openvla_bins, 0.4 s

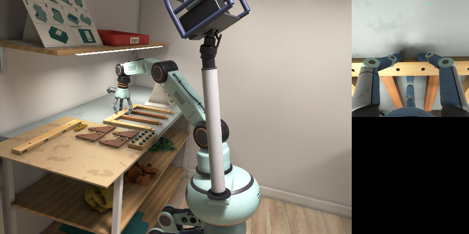R -324 -30 1666, -12 95 30, 72 -13 68, 46, tips 0 -30 145, 25 12 145, -31 18 147. Base. Camera 534, 12 -95 -31

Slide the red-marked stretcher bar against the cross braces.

129 128 130 128 128 128 56 128 128 128 127 129 128 127 127 128 128 128 128
